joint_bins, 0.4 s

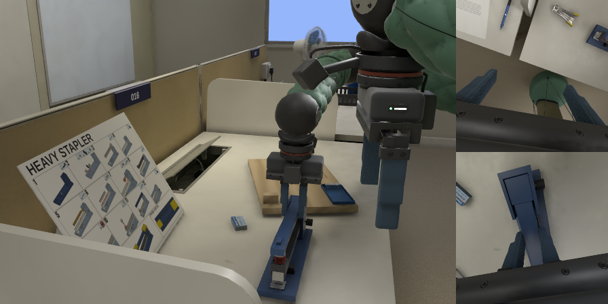R joints 104 33 -100 112 -81 83 -5, 682 -23 101, 0 0 -100, -99 13 0, 23. L joints 110 69 -81 120 -69 110 -125, 589 372 310, 0 0 -100, 0 -100 0, 110. Torso joints 459. Camera 678 847 500, 16 -94 -30, -99 -16 0

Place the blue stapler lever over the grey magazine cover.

127 128 128 128 127 128 128 0 128 128 128 128 128 128 128 255 128
